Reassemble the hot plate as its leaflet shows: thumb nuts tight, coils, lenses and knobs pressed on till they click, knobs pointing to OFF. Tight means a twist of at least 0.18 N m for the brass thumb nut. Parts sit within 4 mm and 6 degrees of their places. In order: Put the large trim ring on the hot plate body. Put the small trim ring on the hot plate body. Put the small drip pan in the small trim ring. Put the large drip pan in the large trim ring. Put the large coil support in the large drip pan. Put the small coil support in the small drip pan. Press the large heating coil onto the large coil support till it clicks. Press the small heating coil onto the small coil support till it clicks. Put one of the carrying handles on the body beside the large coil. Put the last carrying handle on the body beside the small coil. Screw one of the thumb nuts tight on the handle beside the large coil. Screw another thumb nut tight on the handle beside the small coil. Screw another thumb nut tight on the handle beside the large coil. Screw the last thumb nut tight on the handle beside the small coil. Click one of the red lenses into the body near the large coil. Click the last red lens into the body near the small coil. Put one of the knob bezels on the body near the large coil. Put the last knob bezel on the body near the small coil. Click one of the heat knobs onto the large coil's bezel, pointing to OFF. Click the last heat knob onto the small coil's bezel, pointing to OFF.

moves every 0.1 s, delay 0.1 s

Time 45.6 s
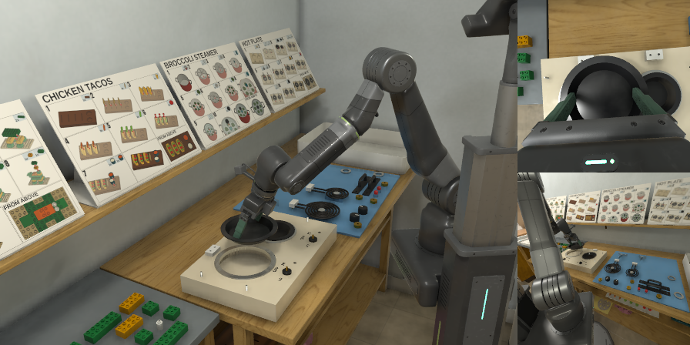C523 R483671552464591520547499588106e577560551

R494515482
R496516487
R498516493
R499516496
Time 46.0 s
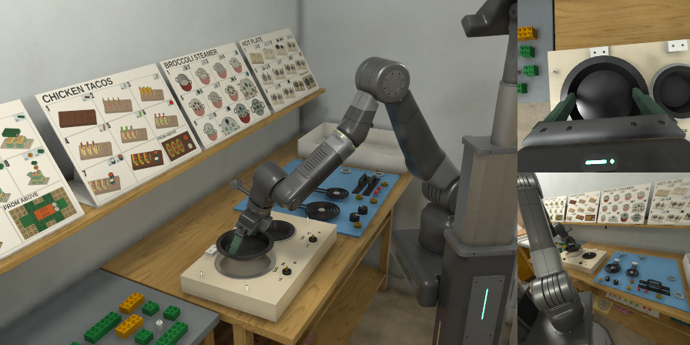C523 R481679544464591520547499588106e571566545

R500514498
R501510500
R502505501
hold
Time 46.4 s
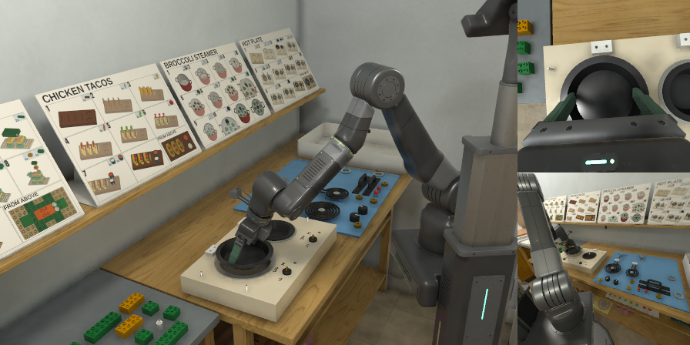C523 R481683544464591519547500588106e569568544

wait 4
R501499502
R501499503
hold
hold
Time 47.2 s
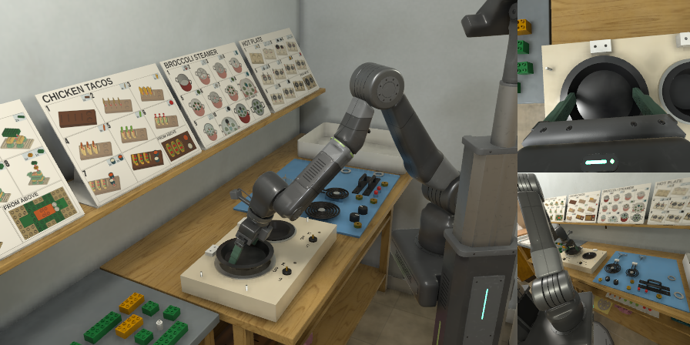C523 R481684544464591519547500588106e568568544

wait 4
R500504500
R500509500
R501512500
R501511501
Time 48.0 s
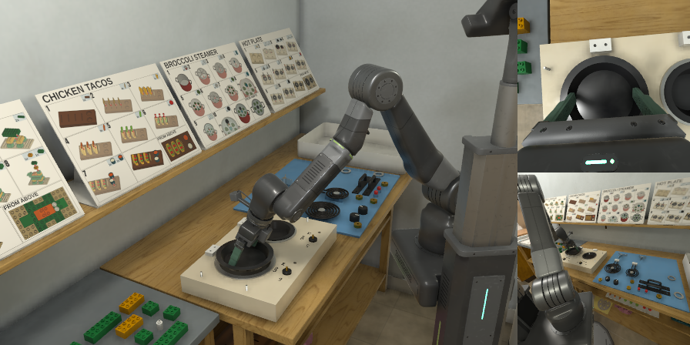C523 R481686544464591519547500588106e567569544

R501509501
R501506501
R501503501
hold
